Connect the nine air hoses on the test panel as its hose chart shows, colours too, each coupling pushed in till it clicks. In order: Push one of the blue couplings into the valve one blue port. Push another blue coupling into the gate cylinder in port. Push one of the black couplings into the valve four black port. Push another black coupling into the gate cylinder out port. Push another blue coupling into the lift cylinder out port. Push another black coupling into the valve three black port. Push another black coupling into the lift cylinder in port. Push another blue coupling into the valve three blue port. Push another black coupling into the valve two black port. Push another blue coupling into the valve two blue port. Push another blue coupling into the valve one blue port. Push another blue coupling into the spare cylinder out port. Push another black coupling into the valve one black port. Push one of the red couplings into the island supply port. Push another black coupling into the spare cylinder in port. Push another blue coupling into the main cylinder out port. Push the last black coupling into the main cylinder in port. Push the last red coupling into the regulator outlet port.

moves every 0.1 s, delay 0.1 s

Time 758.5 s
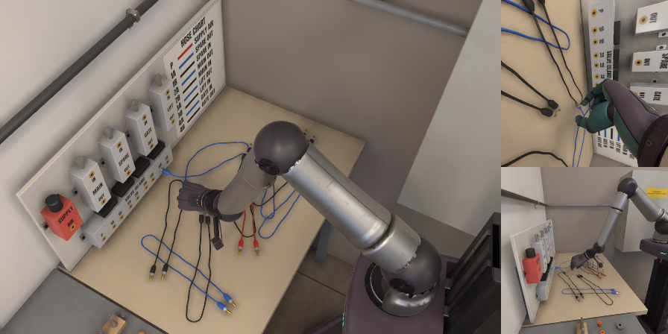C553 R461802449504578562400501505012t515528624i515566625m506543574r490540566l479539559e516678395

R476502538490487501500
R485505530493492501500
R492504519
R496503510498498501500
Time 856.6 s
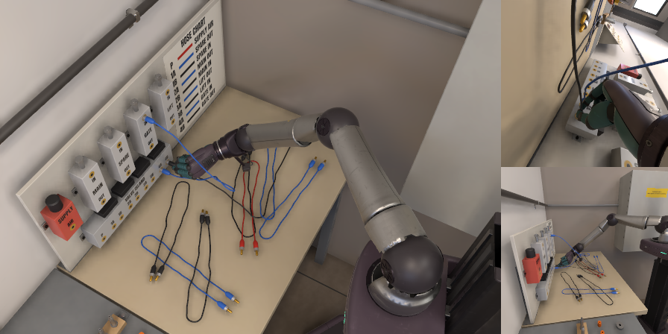C553 R446802478415538536461500408000t517536624i516555625m506544568r490541561l479540555e551722445

hold
hold
hold
hold
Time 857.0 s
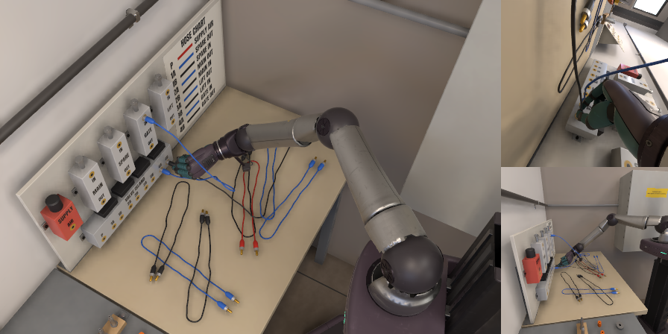C553 R446802478415538536461500408000t517536624i516555625m506544568r490541561l479540555e551722445

hold
hold
hold
hold
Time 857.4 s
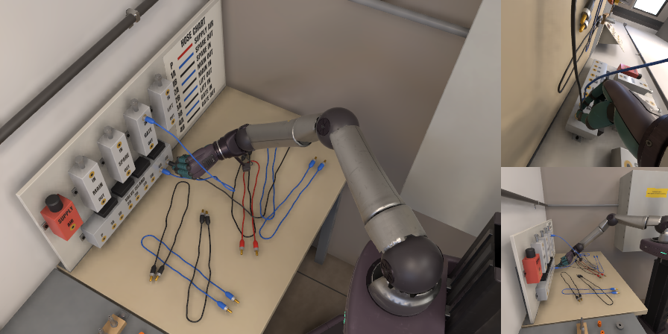C553 R446802478415538536461500408000t517536624i516555625m506544568r490541561l479540555e551722445

hold
hold
hold
hold
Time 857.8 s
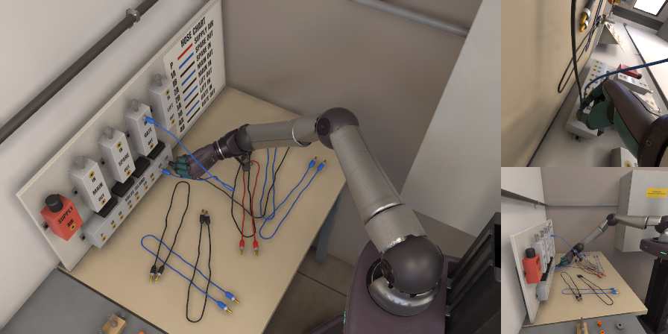C553 R446802478415538536461500408000t517536624i516555625m506544568r490541561l479540555e551722445

hold
hold
hold
hold
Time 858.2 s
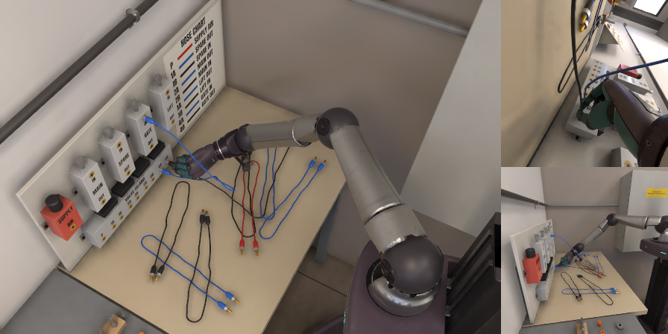C553 R446802478415538536461500408000t517536624i516555625m506544568r490541561l479540555e551722445

hold
hold
hold
hold
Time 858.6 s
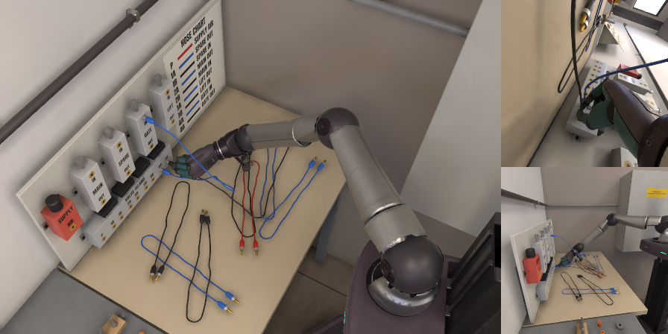C553 R446802478415538536461500408000t517536624i516555625m506544568r490541561l479540555e551722445

hold
hold
hold
hold
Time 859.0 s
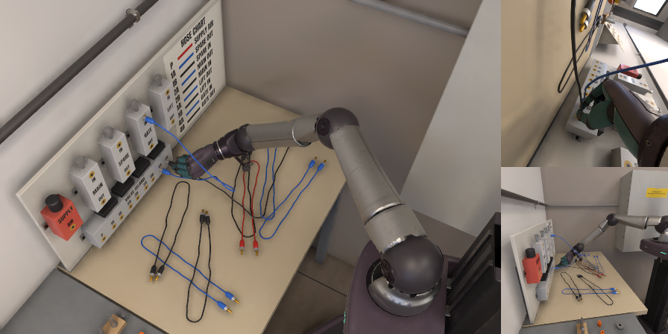C553 R446802478415538536461500408000t517536624i516555625m506544568r490541561l479540555e551722445

hold
hold
hold
hold
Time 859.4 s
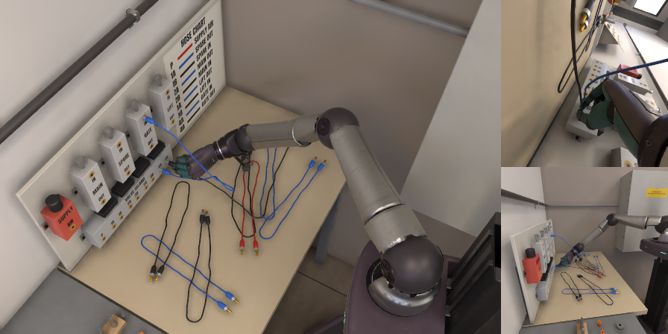C553 R446802478415538536461500408000t517536624i516555625m506544568r490541561l479540555e551722445

hold
hold
hold
R497498501m500500501
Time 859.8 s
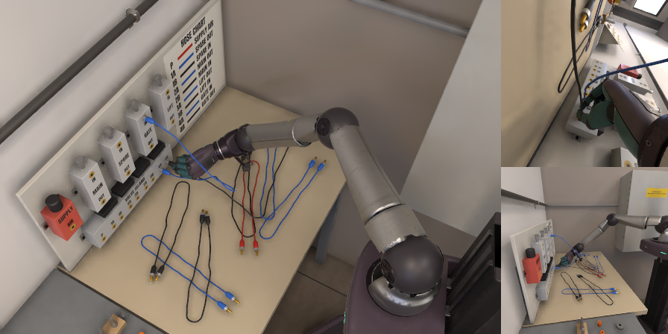C553 R446802478415538536461500408000t517536624i516555625m506544568r490541561l479540555e551722445

R501499499t498503499i500497499m500500502r500500502l500499501
R502499498t498496500i499505500l501499503
R502499498t499492500i499510500m500501503r500500502l501498503
Rt499491500i499510500m500500502r500500502l501499503
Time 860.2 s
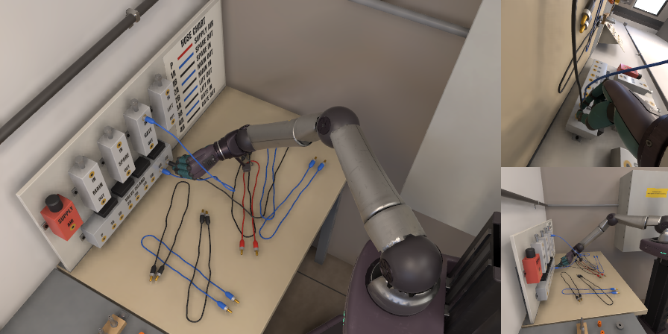C553 R446802478415538537461500408001t516535624i516557625m506544570r490541563l479539557e552721445

Rm500500502r500500502l500500502
Rt500498500m500500502r500500502
R502498499m500500502r500500502
hold
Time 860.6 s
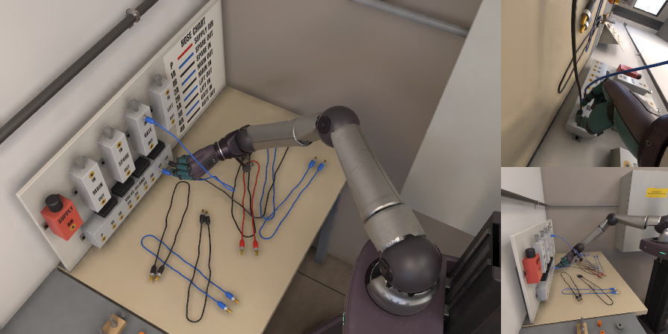C553 R446802477415537536461500408013t515527624i515566625m507544573r490540565l479539559e552721445

Rm500499501
hold
hold
hold
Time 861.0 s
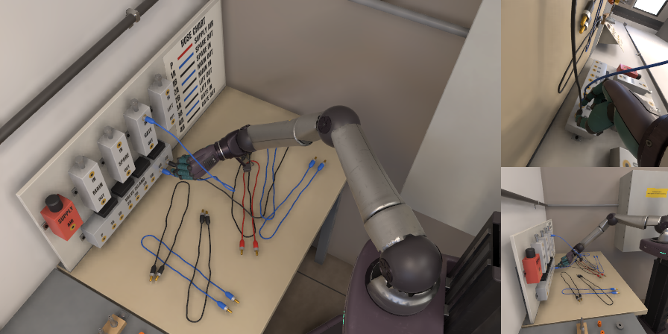C553 R446802477415537536461500408012t515528624i515566625m507543574r490540566l479539560e552721445

Re497499499
Re489495496
Re483491493
R500499498e478490491
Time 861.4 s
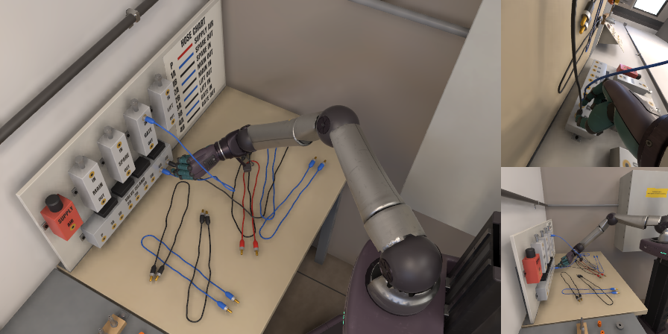C553 R446802477415537536461500408012t515528624i515566625m507543574r490540566l479539560e552720445

Re479491491
hold
hold
hold
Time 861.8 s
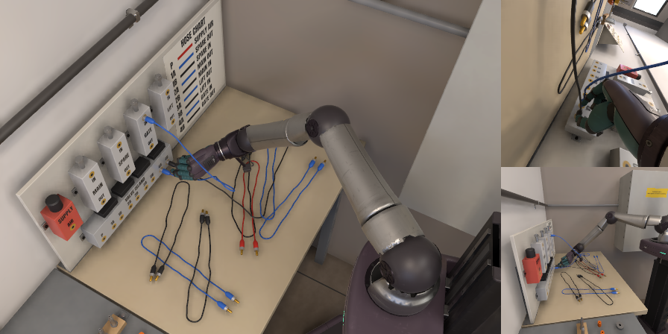C553 R446802477415537536461500408012t515528624i515566625m507543574r490540566l479539560e546718442

hold
hold
R501499499
hold
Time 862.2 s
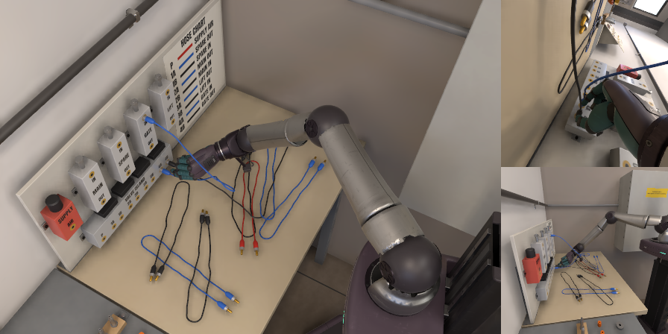C553 R446802477415537536461500408012t515528624i515566625m507543574r490540566l479539560e545717442

hold
hold
hold
hold
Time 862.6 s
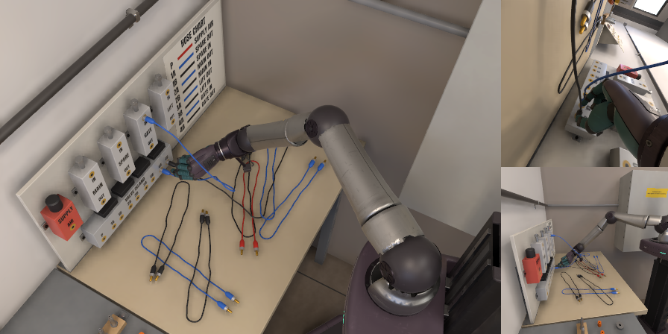C553 R446802477415537536461500408012t515528624i515566625m507543574r490540566l479539560e545717442

hold
hold
hold
hold
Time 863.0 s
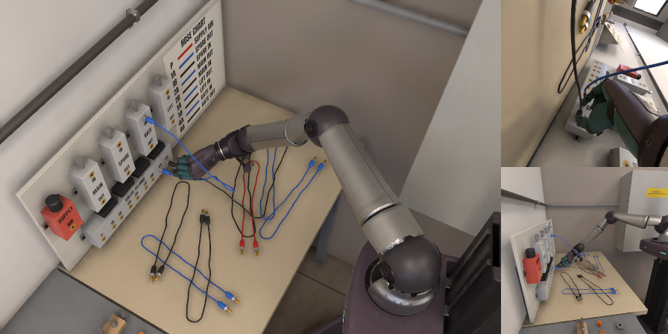C553 R446802477415537536461500408012t515528624i515566625m507543574r490540566l479539560e545717442

hold
hold
hold
hold
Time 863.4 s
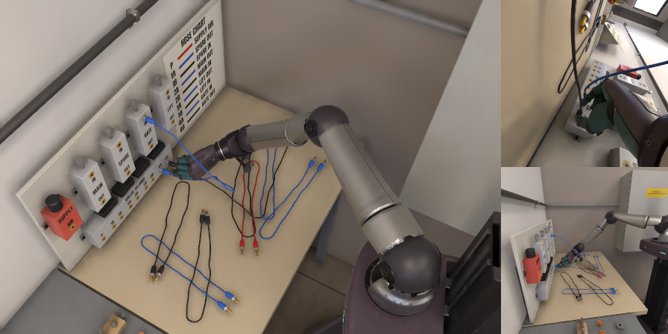C553 R446802477415537536461500408012t515528624i515566625m507543574r490540566l479539560e545717442

hold
hold
hold
hold
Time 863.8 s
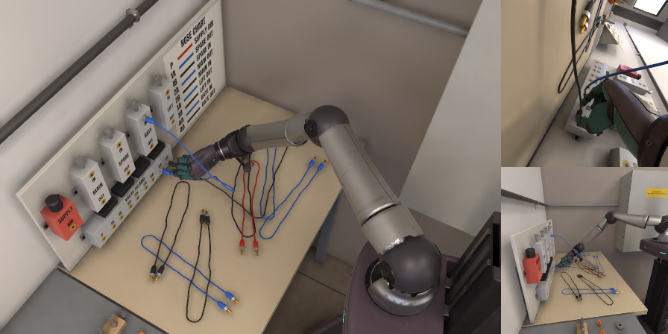C553 R446802477415537536461500408012t515528624i515566625m507543574r490540566l479539560e545717442

hold
hold
hold
hold
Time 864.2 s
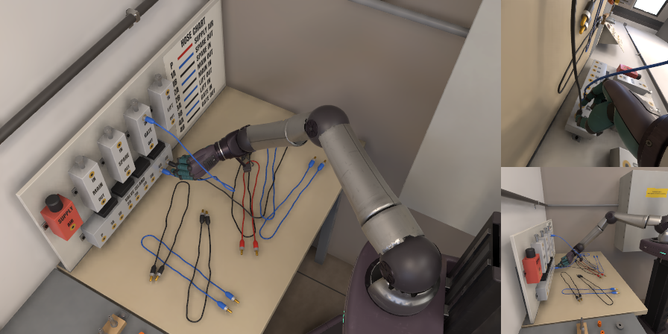C553 R446802477415537536461500408012t515528624i515566625m507543574r490540566l479539560e545717442

hold
hold
hold
hold
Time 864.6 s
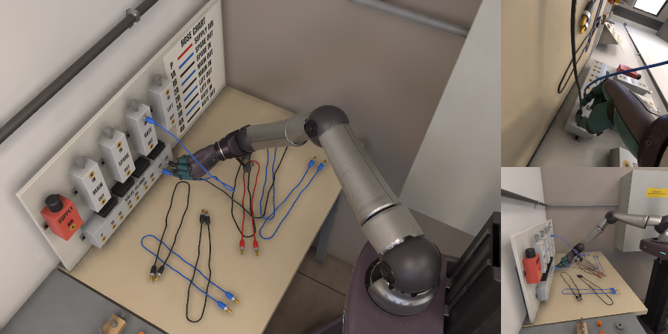C553 R446802477415537536461500408012t515528624i515566625m507543574r490540566l479539560e545717442

hold
hold
hold
hold
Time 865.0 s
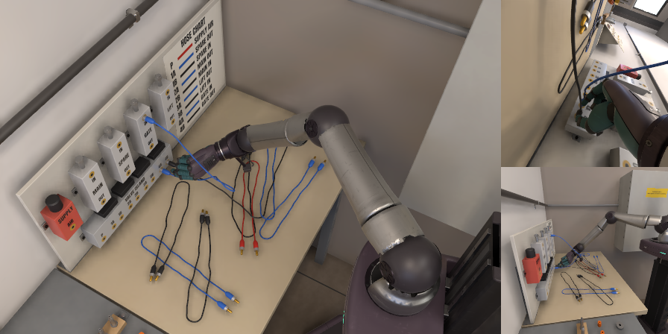C553 R446802477415537536461500408012t515528624i515566625m507543574r490540566l479539560e545717442

hold
hold
hold
hold
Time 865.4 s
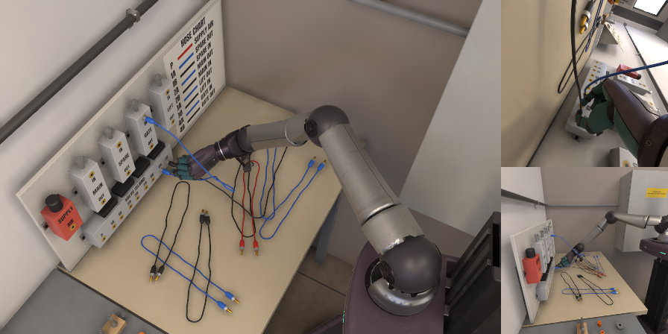C553 R446802477415537536461500408012t515528624i515566625m507543574r490540566l479539560e545717442

hold
hold
hold
hold
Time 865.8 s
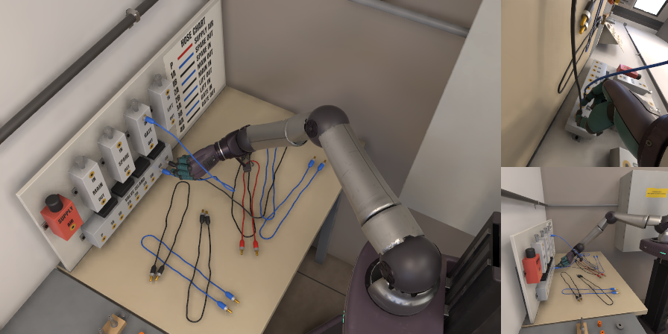C553 R446802477415537536461500408012t515528624i515566625m507543574r490540566l479539560e545717442

hold
hold
hold
hold
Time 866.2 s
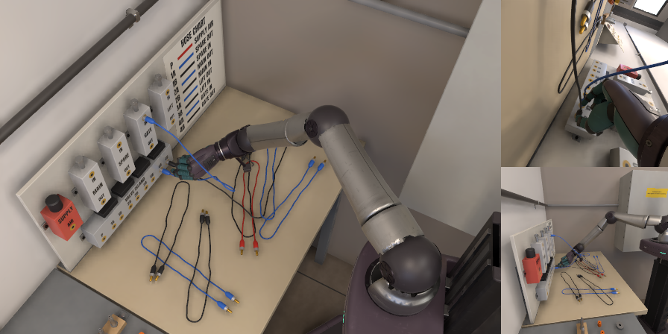C553 R446802477415537536461500408012t515528624i515566625m507543574r490540566l479539560e545717442

hold
hold
hold
hold
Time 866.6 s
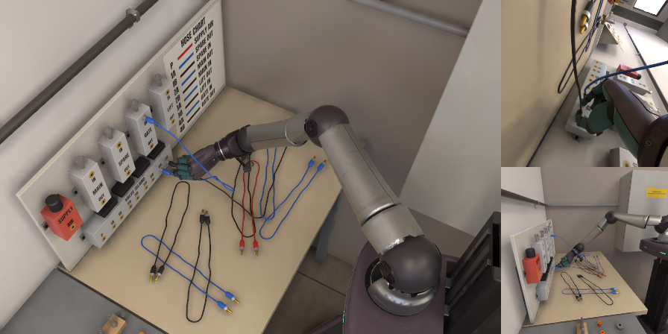C553 R446802477415537536461500408012t515528624i515566625m507543574r490540566l479539560e545717442

hold
hold
hold
hold
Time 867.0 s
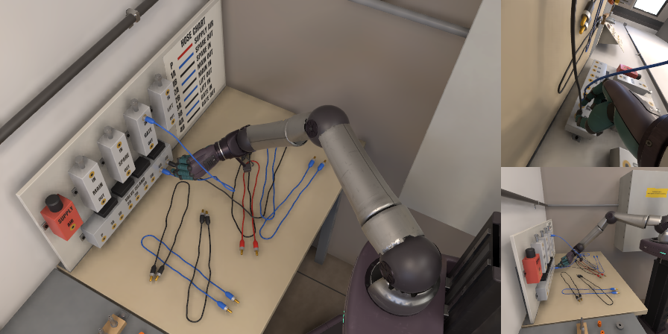C553 R446802477415537536461500408012t515528624i515566625m507543574r490540566l479539560e545717442

hold
hold
hold
R510496495
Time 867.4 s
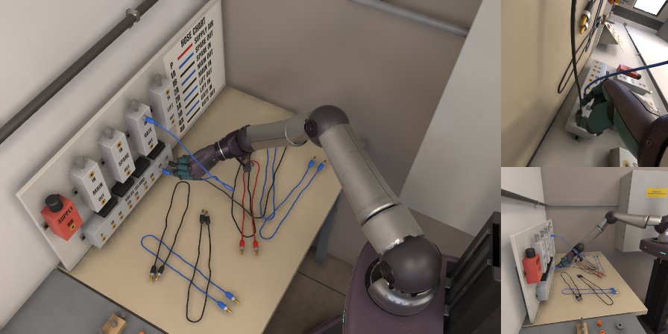C553 R446802477415537536461500408012t515528624i515566625m507543574r490540566l479539560e545717442

R521493493500502499500
R535491499499507497500
R542490510498513495500
R542494522497518494500
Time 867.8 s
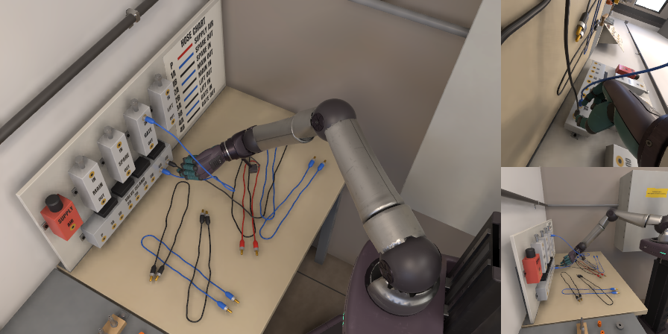C553 R453801477417539539457500410012t515528624i515566625m507543574r490540566l479539560e549713443

R538497530496522494500
R537500532495524494500
R538500530495524494500
R543499525496525495500
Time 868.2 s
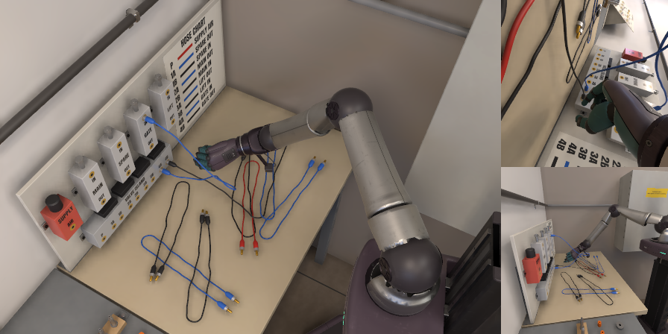C553 R465800486430546555438500421012t515528624i515566625m507543574r490540566l479539560e556705444

R547499521496525496500
R552498517497525497500
R554499514497525497500e537484500
R556499512497525498500
